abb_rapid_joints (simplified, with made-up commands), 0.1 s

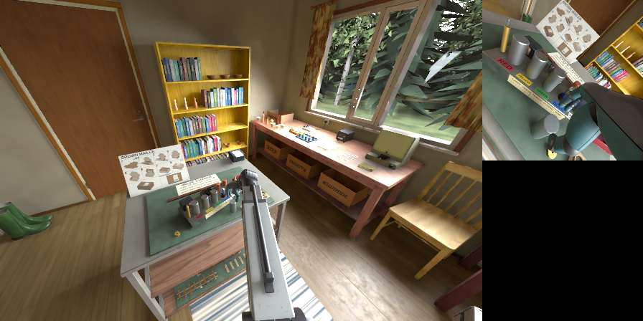R joints 36 93 66 25 -66 -45, 603 -294 126, 0 -1 -100, 100 9 0, 53, tips 15 13 122, 24 82 123, 6 82 123, -9 32 78, -18 32 70. Torso joints 588. Base. Camera 24 113 798, 67 -54 -51, -63 -78 0
MoveAbsJ [35.6,93.4,66.2,25.3,-65.6,-45.4], v10, fine, tool0;
g_MoveTo 53.1;
Set_thumb [14.7,13.5,121.9];
Set_index [23.8,81.5,123.1];
Set_middle [6.3,81.7,123.0];
Set_ring [-8.6,31.6,77.8];
Set_little [-18.3,32.1,70.2];
Set_torso [588.4];
Set_base [0.0,0.0,0.0];

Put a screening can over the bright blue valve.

MoveAbsJ [35.5,92.9,66.5,25.3,-65.1,-45.6], v20, fine, tool0;
g_MoveTo 53.4;
Set_thumb [14.8,13.3,121.9];
Set_index [23.7,81.8,123.1];
Set_ring [-8.6,31.5,77.0];
Set_little [-17.7,31.9,69.8];
